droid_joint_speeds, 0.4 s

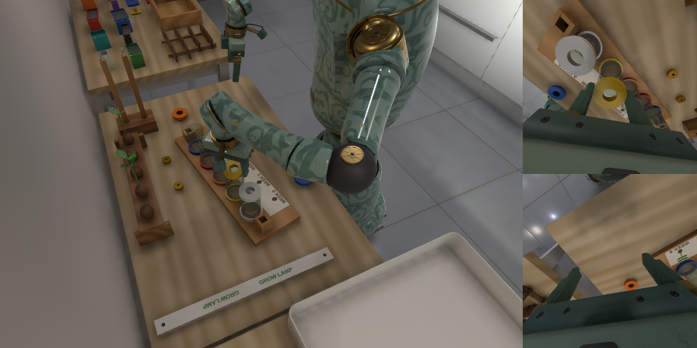R joints 104 42 -105 129 104 -92 112, 402 -143 141, 14 2 -99, -8 100 1, 110. L joints 75 67 -70 114 121 -107 -38, 430 306 135, -6 -12 -99, 89 -46 0, 54. Torso joints 279. Base. Camera 423 918 821, -7 -65 -76, -99 12 -1

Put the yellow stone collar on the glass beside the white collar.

[0.00, 0.00, 0.00, 0.00, 0.00, 0.00, 0.00, 0.00, -0.04, -0.01, 0.00, -0.02, -0.05, 0.04, -0.03, 0.60, 0.000, 0.000, 0.000, 0.000]
